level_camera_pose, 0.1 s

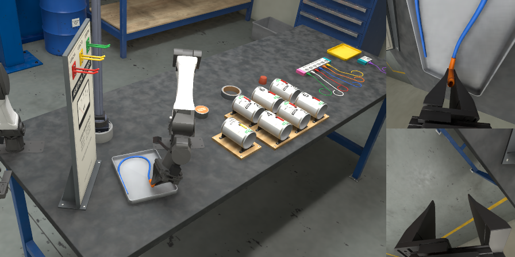R -492 924 898, 0 100 1, 99 0 14, 75. L -35 1007 1063, -37 88 -29, 87 44 23, 10. Camera 1041, 6 59 81, 100 -9 0
R377731474500600501599500514075 L491752516463588471587544523010

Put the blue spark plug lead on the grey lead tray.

L491752516463588471587544523000
